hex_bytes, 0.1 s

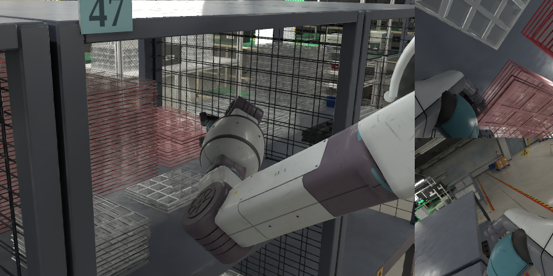R 400 -71 1181, -42 52 74, 89 9 44, 119, tips 21 -14 152, 30 130 154, 6 130 155. L 2 417 1412, -37 -5 93, -2 -100 -6, 32, tips 21 -32 153, 29 -83 155, 6 -84 155. Camera 1363, 1 30 96, 100 -2 0

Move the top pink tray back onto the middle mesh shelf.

8007FF8008008008000008008008008008008008008008007D58037A8800800800BBA800800800800800800800800800
